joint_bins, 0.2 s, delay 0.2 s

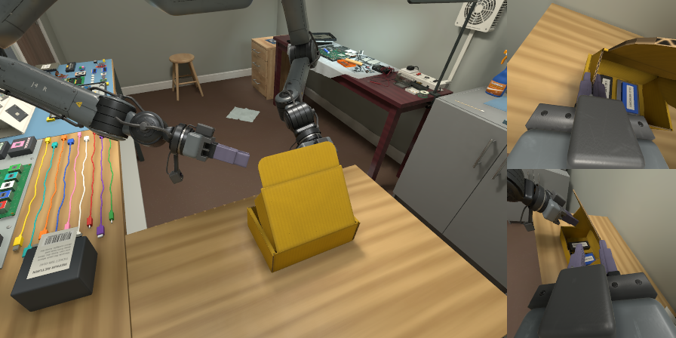R joints 14 61 -62 117 6 0 10, 431 -115 1074, 60 75 -29, 76 -41 51, 30. L joints 3 21 -50 96 32 -33 25, 521 96 965, 86 -10 -49, -8 -99 7, 6. Torso joints 614. Base. Camera 847 -343 1437, -66 40 -64, 53 85 0

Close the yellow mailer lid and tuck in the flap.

144 128 127 126 106 134 115 94 128 128 128 128 128 128 128 10 128 128 128 128
